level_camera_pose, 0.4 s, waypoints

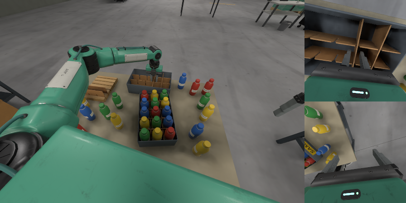R 481 290 164, 0 100 0, 95 0 -31, 110. L 13 510 613, 0 100 0, 98 0 -17, 28. Base. Head 18 51. Camera 587, 0 78 62, 100 0 0
R620573291500600500595500469110 L503628403500600500598500483028 B500500500 E500500

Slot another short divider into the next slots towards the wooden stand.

L497616402500600500599500485028 E499500
